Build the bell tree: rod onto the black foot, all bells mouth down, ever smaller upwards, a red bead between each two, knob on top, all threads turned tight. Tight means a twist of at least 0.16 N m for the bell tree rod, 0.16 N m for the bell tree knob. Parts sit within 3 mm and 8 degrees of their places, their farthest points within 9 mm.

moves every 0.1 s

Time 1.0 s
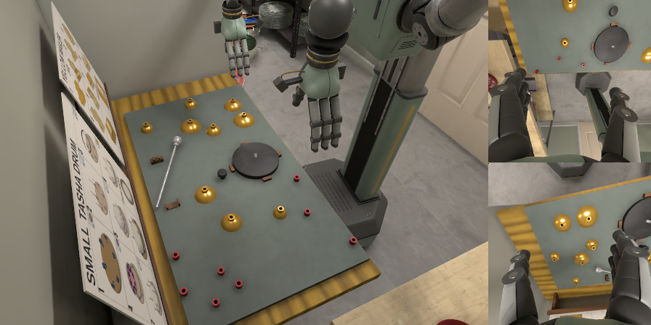C547 R492642497500600500529500404126t500425645i523574647m500574647r477574647e524549564 L537618391501600500472500596126t500576645i523426647m500426647r477426647e611537401

R501499502 L501499502
B502503500
B506511501
B512523503
B517535504
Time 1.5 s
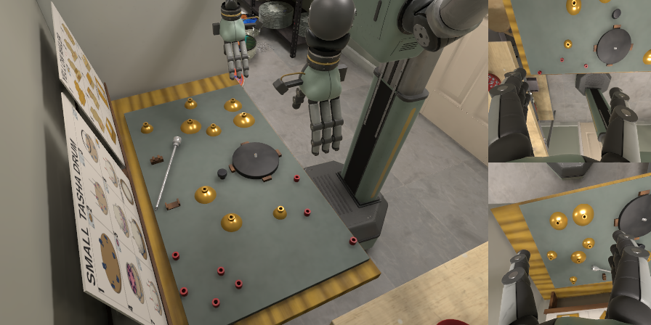C547 R491641491500600499529499404126t500425645i523574647m500574647r477574647e522549558 L536617386501600500472501596126t500576645i523426647m500426647r477426647e610537396

B522544505
B526551506
B528555507
R501499501 B528556506
B529556506
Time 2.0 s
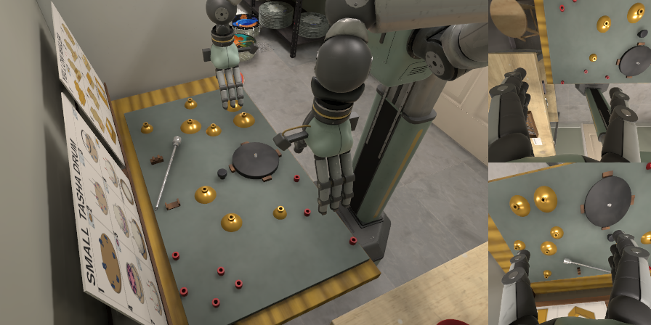C547 R486642454500600500531500405126t500425645i523574647m500574647r477574647e516549526 L533618350501600501469500595126t500576645i523426647m500426647r477426647e608537365

B527553506
B524548506
B520540505
B516532504
B511522502
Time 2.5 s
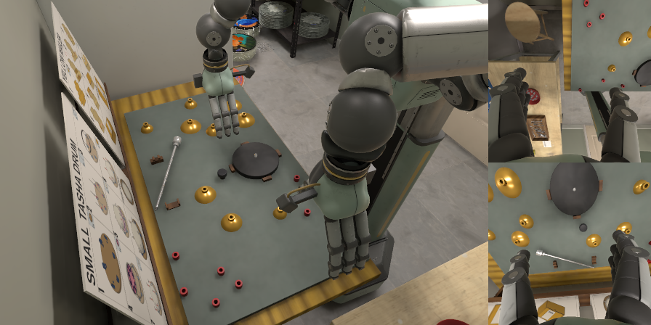C547 R483642426500600500533500406126t500425645i523574647m500574647r477574647e511549497 L532618323501600501468500595126t500576645i523426647m500426647r477426647e607537338

B505509501
hold
hold
hold
hold
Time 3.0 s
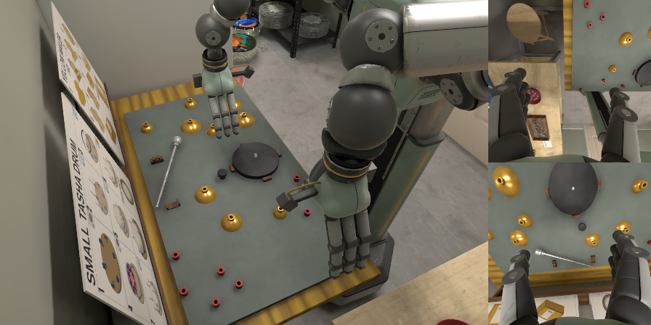C547 R483642427500600499533499406126t500425645i523574647m500574647r477574647e511549494 L532617323501600500468500595126t500576645i523426647m500426647r477426647e606537335

hold
hold
hold
hold
R501499503 L501498503
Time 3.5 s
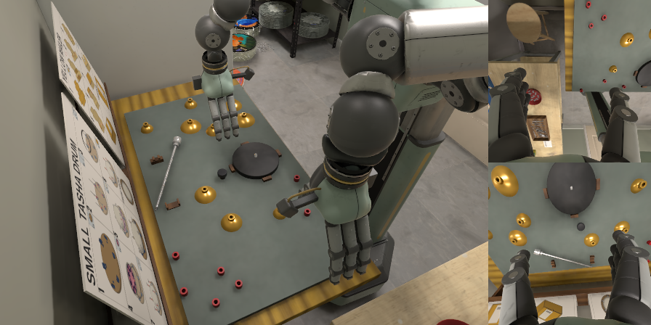C547 R483642426500600500533500406126t500425645i523574647m500574647r477574647e511549494 L532618322501600500468500595126t500576645i523426647m500426647r477426647e606537335

Li500497499r500497499
Li500488494r500488494
Li500482490r500482490
Li500481489r500481489
Li500486491r500486491
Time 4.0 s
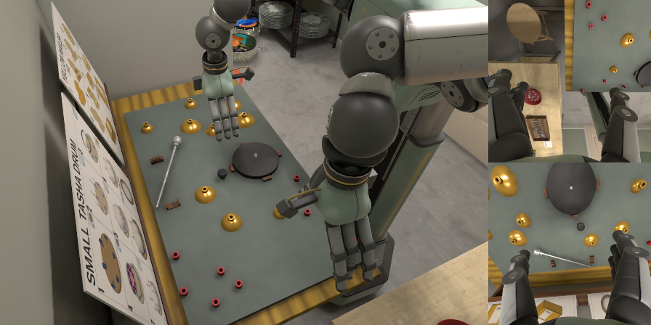C547 R483642425500600500533500406126t500425645i523574647m500574647r477574647e511550494 L532618322501600500468500595126t500576645i523407637m500426647r477407637e606537335

Li500490492r500490492
Li500492494r500492494
hold
hold
L502499501
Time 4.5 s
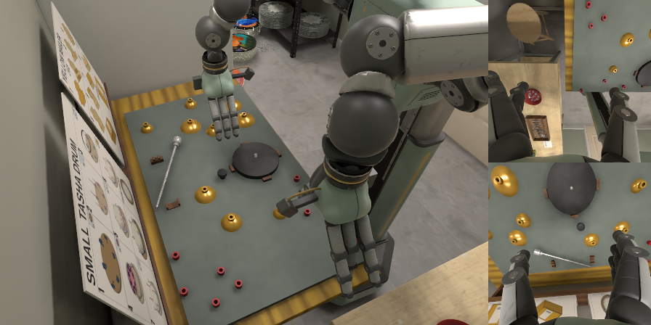C547 R483642425500600500533500406126t500425645i523574647m500574647r477574647e511550494 L532618322501600500468500595126t500576645i523397629m500426647r477397629e606537335

L503498500500498501500
L506496498501496501500
L510495495502493502500
L513495492502491503500e514502496
L515495490503489504500e518502496
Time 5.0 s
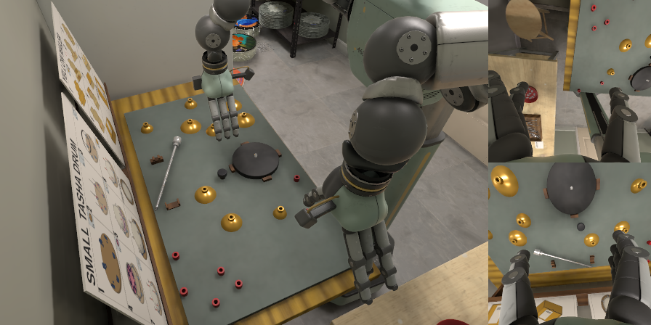C547 R483642425500600500533500406126t500425645i523574647m500574647r477574647e511550494 L536616318497600503457496590126t500576645i523398630m500426647r477398630e612538333

L517495490504487504500e521504494
L520496490506485504500e524508492
L521498491507484505500e527511491
L521500492508483505500e529514491
L521501494510482505500e530517490
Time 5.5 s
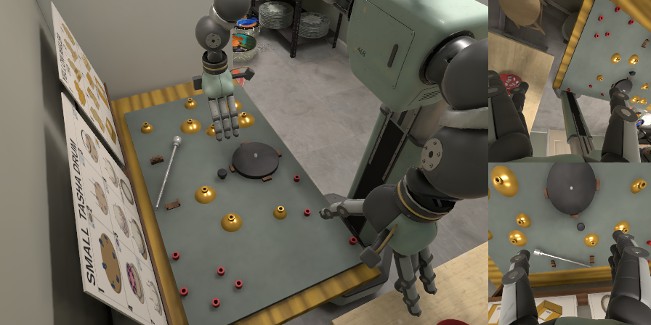C547 R483642425500600500533500406126t500425645i523574647m500574647r477574647e511550494 L546615313486598514433480572126t500576645i523398630m500426647r477398630e627543328

L520504497512481506500e531521490
L517507501513482506500e530526490
L514510505515483505500e526530489
L509511509517484504500e522533488
L504512514518485504500e519535489
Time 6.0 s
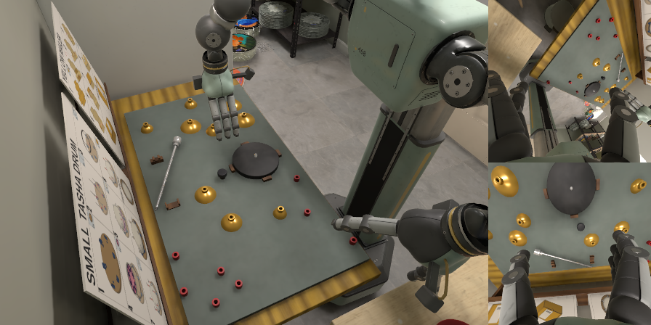C547 R483642425500600500533500406126t500425645i523574647m500574647r477574647e511550494 L553620315469589534417457537126t500576645i523398630m500426647r477398630e644559322

L499513519519487503500e514538489
L494512525520489502500e508540489
L489511529520491501500e503541489
L485508534520493501500
L482505539520496500500e491541490
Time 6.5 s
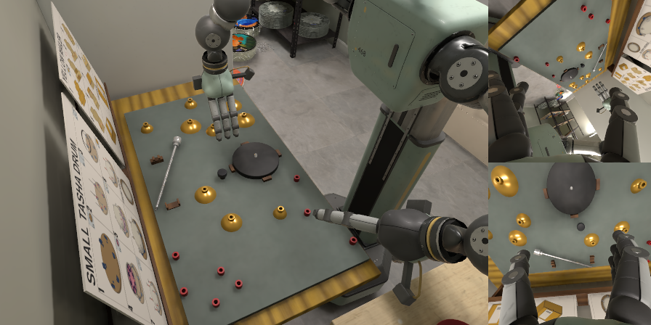C547 R483642425500600500533500406126t500425645i523574647m500574647r477574647e511550494 L547626330459571557415448503126t500576645i523398630m500426647r477398630e648581316

L480501542519498499500e484538491
L480498544517500498500e479536492
L479494546516503497500e473533492
L481492548515504496500e470530494
L479487553514506496500e464527495
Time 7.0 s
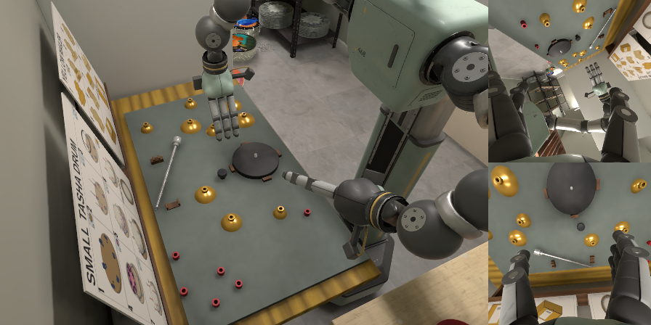C547 R483642425500600500533500406126t500425645i523574647m500574647r477574647e511550494 L536623354465553577411455491126t500576645i523398630m500426647r477398630e638598312

L483487550511507496500e464520495
L487486545508507496500e466515498
L490486542506507495500e466509499
L493487539505507495500e470505501
L495487536504506495500e471504501
